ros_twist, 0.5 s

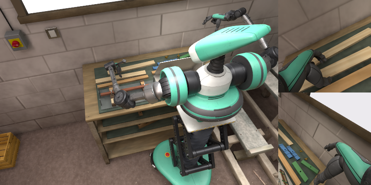R 546 -270 351, 15 27 -95, 89 38 25, 96, tips 15 -12 123, 24 105 124, 6 106 125, -10 40 66, -21 39 60. L 562 415 64, 0 -27 -96, -100 0 0, 54, tips 15 -12 124, 24 -81 126, 6 -82 125, -10 -40 66, -21 -39 59. Base. Camera -583 485 1141, 64 -12 -76, -23 -97 -4

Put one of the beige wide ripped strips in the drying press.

right_twist: {linear: {x: 0.000, y: 0.000, z: 0.000}, angular: {x: 0.00, y: 0.00, z: 0.00}}
right_gripper: {position: 0.096}
right_thumb: {thumb_x: 0.000, thumb_y: 0.000, thumb_z: 0.000}
right_index: {index_x: 0.000, index_y: 0.000, index_z: 0.000}
right_middle: {middle_x: 0.000, middle_y: 0.000, middle_z: 0.000}
right_ring: {ring_x: 0.000, ring_y: 0.000, ring_z: 0.000}
right_little: {little_x: 0.000, little_y: 0.000, little_z: 0.000}
left_twist: {linear: {x: 0.004, y: -0.001, z: -0.029}, angular: {x: 0.00, y: 0.00, z: 0.00}}
left_gripper: {position: 0.054}
left_thumb: {thumb_x: 0.000, thumb_y: 0.000, thumb_z: 0.000}
left_index: {index_x: 0.000, index_y: 0.000, index_z: 0.000}
left_middle: {middle_x: 0.000, middle_y: 0.000, middle_z: 0.000}
left_ring: {ring_x: 0.000, ring_y: 0.000, ring_z: 0.000}
left_little: {little_x: 0.000, little_y: 0.000, little_z: 0.000}
cmd_vel: {linear: {x: 0.000, y: 0.000}, angular: {z: 0.000}}
